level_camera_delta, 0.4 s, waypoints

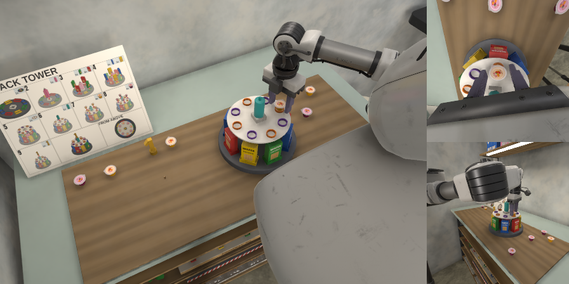R 159 710 696, 0 100 0, 70 0 -71, 48. Base. Camera 862, -4 78 62, 100 6 0

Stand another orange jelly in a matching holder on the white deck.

R506462508500499500506 B500500500
